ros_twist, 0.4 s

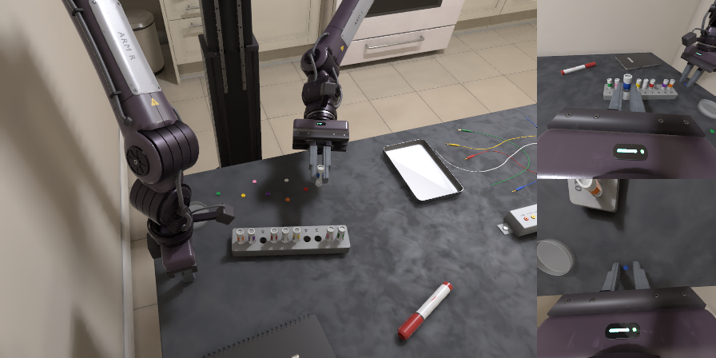R 574 -219 13, 0 1 -100, 100 1 0, 24. L 495 60 95, 92 -34 -21, -34 -94 0, 11. Camera 944 -159 642, -64 17 -75, 27 96 -1

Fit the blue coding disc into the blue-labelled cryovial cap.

right_twist: {linear: {x: 0.000, y: 0.000, z: 0.000}, angular: {x: 0.00, y: 0.00, z: 0.00}}
right_gripper: {position: 0.006}
left_twist: {linear: {x: 0.001, y: 0.000, z: 0.000}, angular: {x: 0.00, y: 0.00, z: 0.00}}
left_gripper: {position: 0.006}
